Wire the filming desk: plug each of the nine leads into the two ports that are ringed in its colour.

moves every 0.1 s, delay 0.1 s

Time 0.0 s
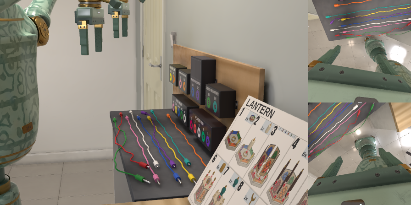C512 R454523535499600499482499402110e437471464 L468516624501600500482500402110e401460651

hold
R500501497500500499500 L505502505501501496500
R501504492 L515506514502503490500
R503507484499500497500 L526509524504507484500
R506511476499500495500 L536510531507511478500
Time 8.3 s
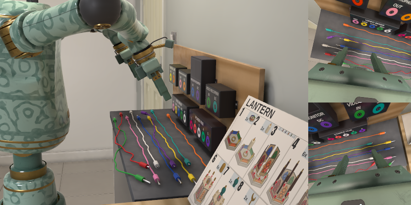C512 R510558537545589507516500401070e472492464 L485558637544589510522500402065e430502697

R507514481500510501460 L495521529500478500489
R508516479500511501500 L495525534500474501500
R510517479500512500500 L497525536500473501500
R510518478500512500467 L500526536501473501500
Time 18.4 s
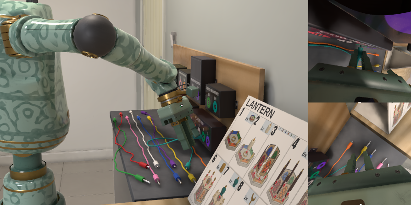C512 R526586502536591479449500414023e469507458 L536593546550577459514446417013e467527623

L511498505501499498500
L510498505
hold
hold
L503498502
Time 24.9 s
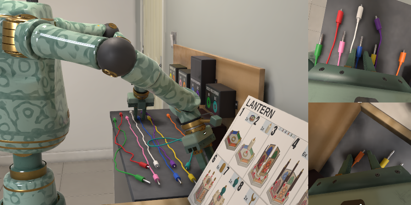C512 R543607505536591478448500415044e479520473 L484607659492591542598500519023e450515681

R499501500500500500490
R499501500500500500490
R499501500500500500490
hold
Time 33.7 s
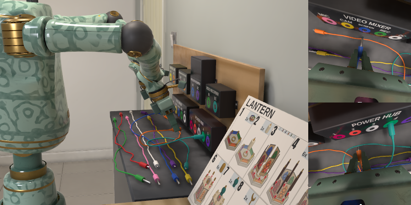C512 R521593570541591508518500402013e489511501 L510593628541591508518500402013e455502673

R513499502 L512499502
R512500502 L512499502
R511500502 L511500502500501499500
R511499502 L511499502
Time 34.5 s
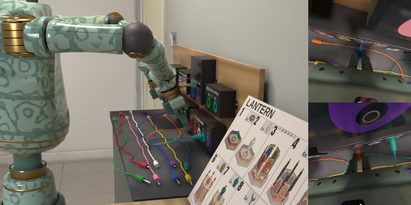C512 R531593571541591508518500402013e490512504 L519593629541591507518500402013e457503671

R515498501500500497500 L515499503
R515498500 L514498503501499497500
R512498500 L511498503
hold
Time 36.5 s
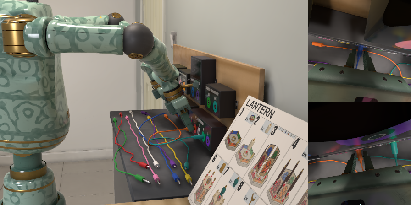C512 R532593572541591508518500402023e490513505 L521593630541591507518500402023e457504670

R490484495500502500500 L494490499
R485479487500507500500 L492484499
R482481476500513500500 L489484503500498499500
R482489465500519500500 L488487512501495498500
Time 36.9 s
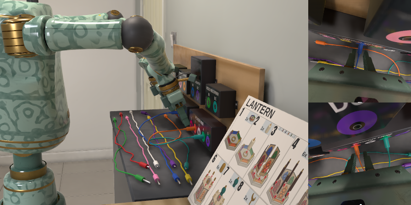C512 R528587568541591505512501401023e489508501 L519588630542591507518500402023e456501672

R484497458500524500500 L488495520501492497500
R486501456499526500500e495500477 L490504526501491496500
R488503456499526501500 L493511529501490496500
R490505456500526501500 L494513530502489496500
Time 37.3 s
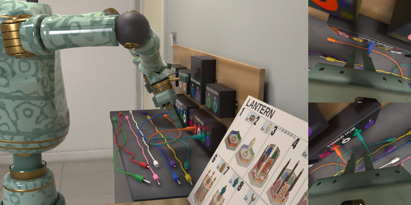C512 R522585551541591491478500402023e487505492 L515588638545588513529500404023e452499677

R493506455500526500500 L494513529502489496500
R495507455499525500500 L493512529502490496500
R498508455499525500500 L495512527502491496500
R501508455499526500500 L499513521502492497500
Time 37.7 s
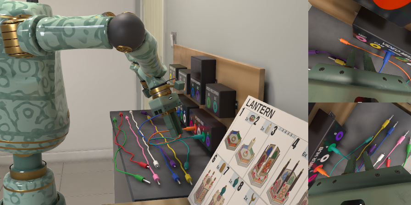C512 R519588532535591477444500417023e484506482 L512593651547585522543500410023e449502682

R505508455500526500500 L502512513501494498500
R508509456500525500500 L503509506501496499500
R510509457499525500500 L503505502
R512508458499525500500 L501503500
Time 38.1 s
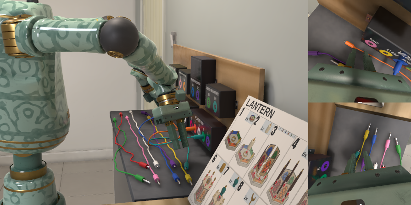C512 R522592513524591466418500443023e481509474 L513598656547584528550500414023e448506683

R512508461500523500500
R510508466500520500500
R507509476500516500500 L500499500
R504510487499510500500
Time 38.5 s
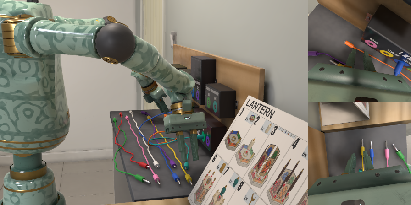C512 R527596498511591460404500472023e479512471 L513599656547584528550500413023e449507682

R502508495499506499500
R500505499
hold
R500500500
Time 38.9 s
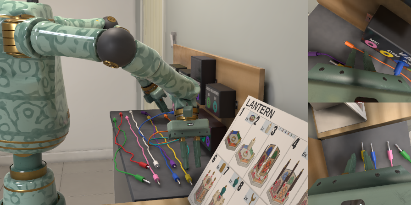C512 R527599496509591458402500480023e479515472 L514599656547584528550500413023e449507682

hold
hold
R496502500500502500500 L504504502500499500477
R494506500500505500500 L508509505
R493510501501506500500 L511514506
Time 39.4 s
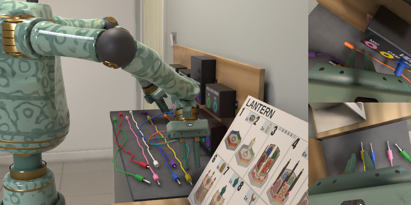C512 R527600496508591458402500482023e479515472 L515600656547584528551500414008e449508682

R494512501501505500500 L511516507
R496511500 L509513505
R498510500 L505509503
R499508500 L503505502499500500500
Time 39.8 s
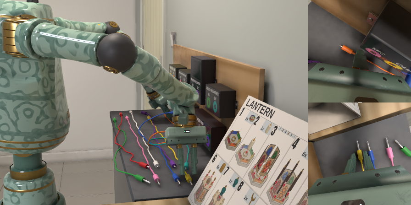C512 R525605496505591459401500487023e479518472 L519606659547584528551500414000e451512680

R500507500
R500505500 L498503501499500501500
R500504500 L494503500499500502500
L487503499498500504500
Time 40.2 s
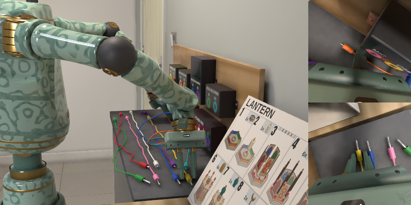C512 R525607496505591459401500487023e480520473 L519606659547584527551499414000e451513680

L479504497497500506500
L476504496496500507500
L476504496496500507500
L481503497497500506500
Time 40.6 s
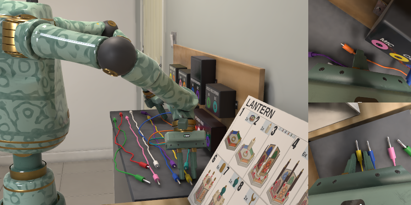C512 R525607496505591459401500487023e480520473 L512606658541588523551499414000e449512682

L487502498498500504500
L493496499
L496488500499498502500
L498483502500493501500
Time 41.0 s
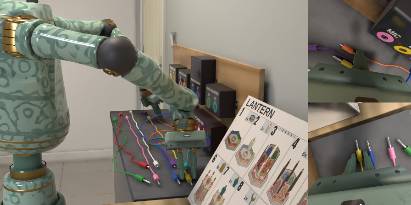C512 R525607496505591459401500487023e480520473 L508605657537590521551500414000e447510684

R500501500500500500500 L498484504500486500500
L496489505499480499500
L496494506499476499500
L495498506499474500500
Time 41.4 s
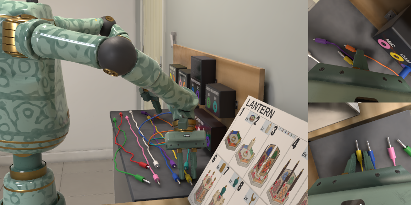C512 R525607496505591458401500488023e480520473 L506599659532591528569498427000e447507684

L496499506500473499500
L495498507500473499500
L495498507500474499500
L495499507500474499500
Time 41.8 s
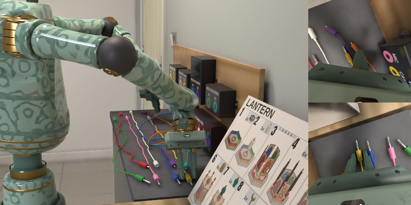C512 R525607496505591458401500488023e480520473 L505599662520591537591497459000e449508682

L496499507500474499523
L496499506500477499500
L497499504500482499500
L498500503500487499500
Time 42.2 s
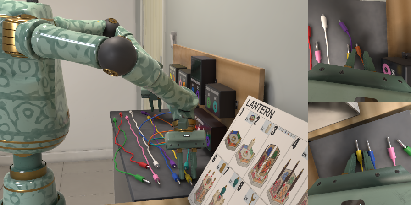C512 R525607496505591458401500488023e480520473 L503599664507591542600496493023e451509679

L499500502500492499500
L499499501500496500500
L499499501500498500500
hold
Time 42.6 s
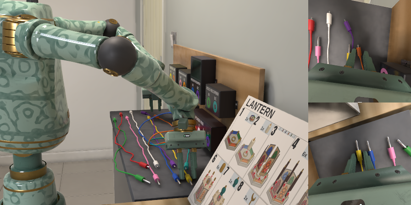C512 R525607496505591458401500488023e480520473 L502599665503591542600495504023e452510679

L500500500
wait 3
L501502500500496499503
L502504500501491498500
L502507500501489497500
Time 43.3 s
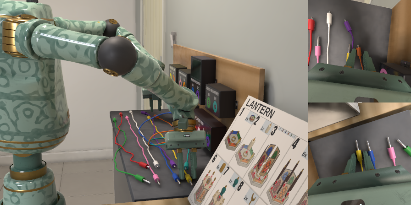C512 R525607496505591458401500488023e480520473 L502599665502591542600494507026e452510679

L503509500500491498500
L501511501500495499500
L500510500
L500508500
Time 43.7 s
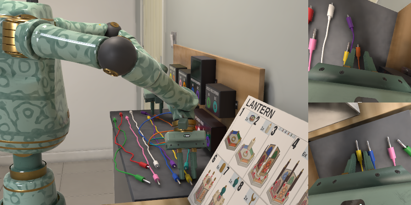C512 R525607496505591458401500488023e480520473 L503603665499590543598492519026e454514676

L500506500
L500505500
L500504500
L500502500
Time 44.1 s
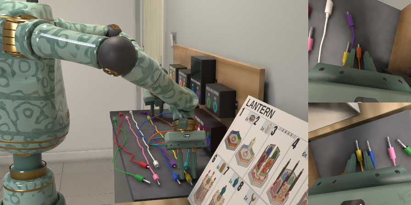C512 R525607496505591458401500488023e480520473 L503606665500590543598491519026e454516676

hold
hold
L499501500
L500502500
hold
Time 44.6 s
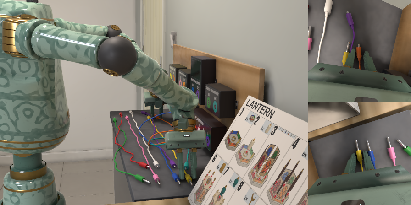C512 R525607496505591458401500488023e480520473 L503607665500590543598491519026e454516676

hold
L500500500500500500474
hold
hold
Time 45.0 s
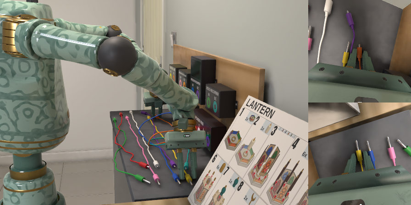C512 R525607496505591458401500488023e480520473 L503607665499590543598492519013e454517675

hold
hold
L500497500
L499493500
L498488504
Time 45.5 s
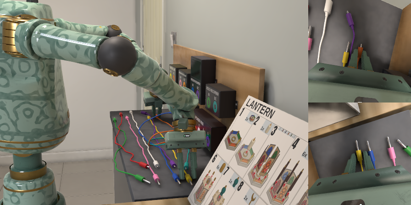C512 R525607496505591458401500488023e480520473 L503606665500590543598492519012e454516676

L496487509500499502500
L493491517499499505500
L490497523499500506500
L491505520499500505500
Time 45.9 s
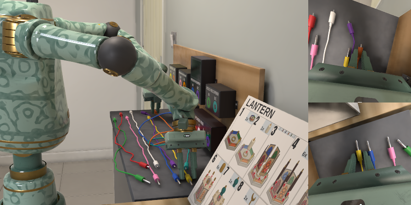C512 R525607496505591458401500488023e480520473 L501602671495591542598496520012e452513678

L494510513
L497511506500500501500
L499508502
L500504500
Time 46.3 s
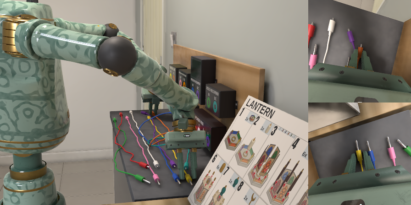C512 R525607496505591458401500488023e480520473 L499606675492591542598500520012e450515680

L500502499500500500516
hold
hold
hold
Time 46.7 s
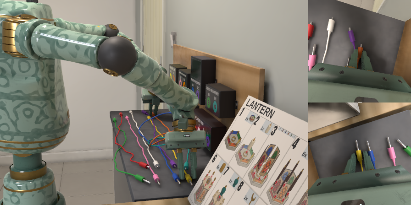C512 R525607496505591458401500488023e480520473 L499606675492591542598500520012e450516680

hold
hold
L499500500
L499495500
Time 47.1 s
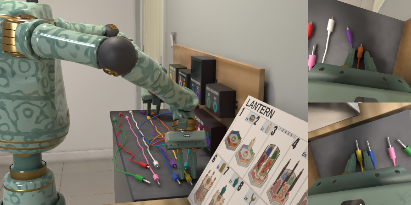C512 R525607496505591458401500488023e480520473 L499606675492591542598500519028e450516680

L500489500
L500484500
L500483500
L500486500
